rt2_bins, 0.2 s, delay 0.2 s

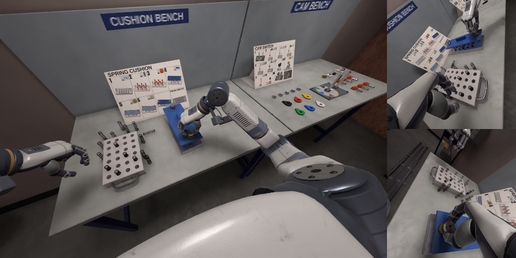R 466 -174 131, 4 -3 -100, 38 93 -2, 25, tips 15 26 125, 23 65 125, 6 66 125, -10 43 56, -22 42 51. L 434 232 193, -1 0 -100, -70 71 1, 25, tips 15 -27 124, 24 -67 125, 6 -67 126, -10 -40 66, -21 -39 59. Base. Camera 121 -32 587, 59 -27 -76, -41 -91 0

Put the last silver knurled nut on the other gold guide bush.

0 128 128 125 128 128 128 228 128 128 128 128 128 128 128 128 128 128 128 128 128 128 128 128 128 128 128 128 128 187 128 128 128 128 128 128 128 128 128 128 128 128 128 128 128 128 128 128
